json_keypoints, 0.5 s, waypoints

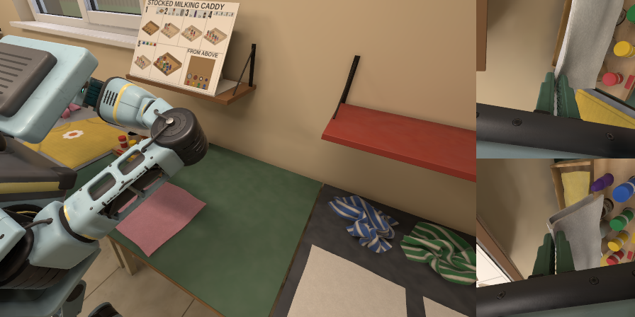R 559 -22 261, 79 18 -59, -60 0 -80, 4. L 560 190 264, 79 -19 -59, -60 1 -80, 6. Base. Camera 58 -664 607, 73 38 -57, 50 -87 5
{"right": {"points": [464.2, -42.7, 331.6, 566.2, -21.6, 270.9, 551.7, -21.6, 251.4]}, "left": {"points": [465.8, 212.2, 334.8, 552.4, 190.0, 253.7, 567.9, 189.9, 274.4]}, "base": [0.0, 0.0, 0.000]}

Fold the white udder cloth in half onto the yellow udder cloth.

{"right": {"points": [528.1, -43.2, 311.2, 638.3, -22.2, 267.4, 629.4, -22.2, 249.5]}, "left": {"points": [529.9, 210.4, 314.1, 629.0, 188.3, 248.7, 641.3, 188.1, 273.1]}}
